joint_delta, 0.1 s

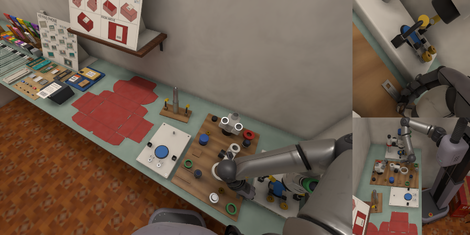R joints 100 49 31 132 69 84 17, 257 -243 20, 0 0 -100, -34 -94 0, 9, tips 13 29 104, 20 51 105, 5 50 105, -8 34 50. Torso joints 819. Base. Camera 123 4 683, 59 5 -81, 8 -100 0

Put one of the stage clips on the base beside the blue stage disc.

R532509496528507520491491t501514495i499494498m500492497r500501498
